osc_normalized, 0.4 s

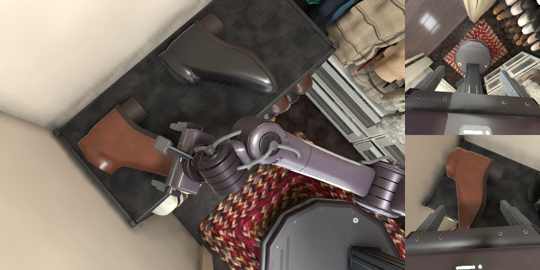R 588 -336 1054, 52 -13 -85, -24 -97 0, 110. L 295 34 1169, 0 0 -100, 0 -100 0, 110. Camera 508 -280 1912, 1 -12 -99, -100 -7 -1

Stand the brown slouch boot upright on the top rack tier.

[0.063, -0.001, -0.137, 0.014, 0.002, 0.014, -1.00, -0.001, 0.002, 0.000, 0.000, 0.000, 0.000, -1.00]
